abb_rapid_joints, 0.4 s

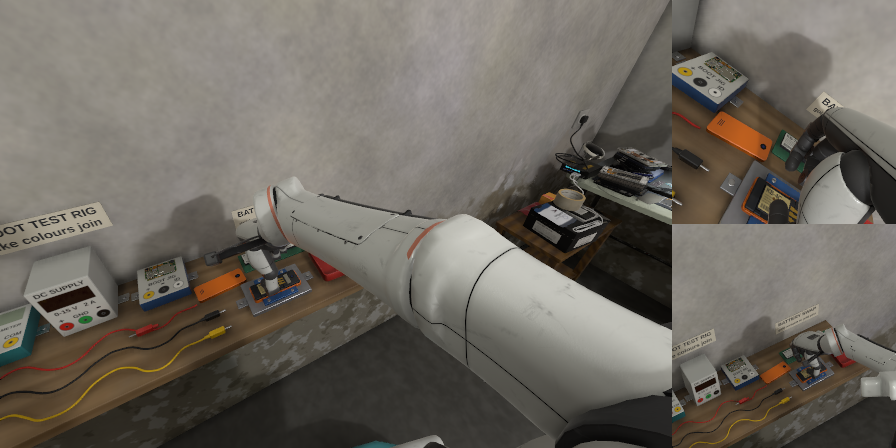R joints -21 -15 125 -11 36 -4, 507 193 46, 1 3 -100, 95 30 2, 25, tips 24 34 155, 24 99 156, 9 62 106, -14 57 93, -30 55 84. Torso joints 288. Camera 24 136 548, 77 -18 -61, -23 -97 0
MoveAbsJ [-21.0,-14.7,125.1,-11.1,36.4,-4.5], vmax, fine, tool0;
g_MoveTo 24.7;
Set_thumb [23.5,34.2,154.6];
Set_index [23.6,98.8,156.4];
Set_middle [9.1,61.7,105.8];
Set_ring [-13.9,57.0,93.5];
Set_little [-30.2,55.3,84.4];
Set_torso [288.2];

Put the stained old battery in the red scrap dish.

MoveAbsJ [-19.4,-16.3,127.2,-11.2,36.6,-5.6], vmax, fine, tool0;
g_MoveTo 25.0;
Set_thumb [23.1,34.2,155.0];
Set_index [23.5,98.9,156.0];
Set_middle [9.2,61.7,106.0];
Set_ring [-14.0,57.0,93.7];
Set_little [-30.1,55.8,83.7];
